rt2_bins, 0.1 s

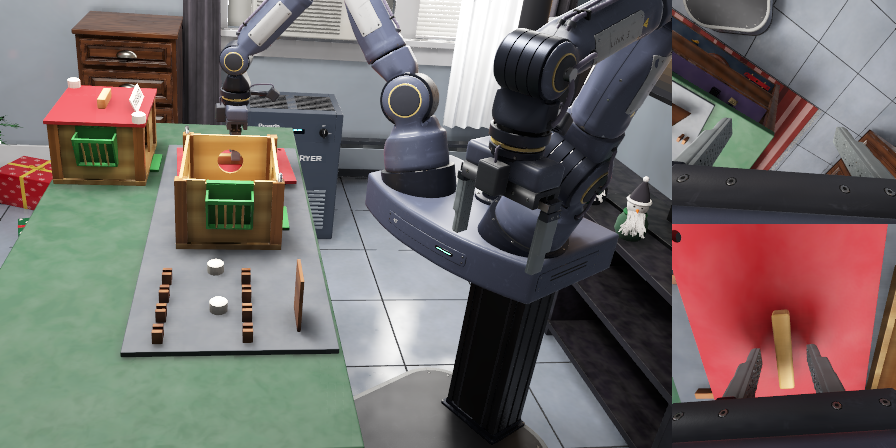R 294 -530 62, 0 0 -100, 42 91 0, 48. L 419 342 274, 0 0 -100, 0 100 0, 110. Base. Camera 1052 793 660, -57 -69 -45, -80 60 8

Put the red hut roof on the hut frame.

0 128 128 124 128 129 128 237 128 128 128 128 128 128 0 128 128 128
